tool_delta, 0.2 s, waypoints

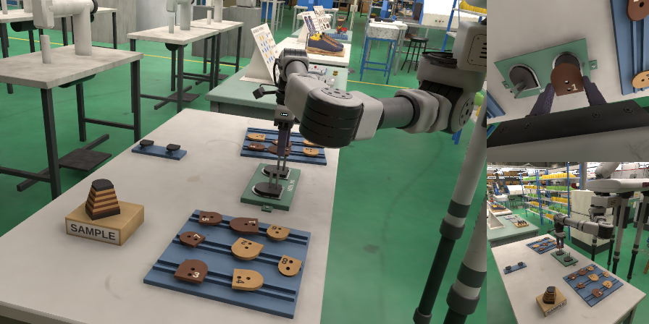R 138 403 1070, 0 100 0, 25 0 97, 54. Base. Camera 494, 3 39 92, 100 -8 0

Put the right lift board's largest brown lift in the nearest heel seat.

R500500504500500500492 B500500500
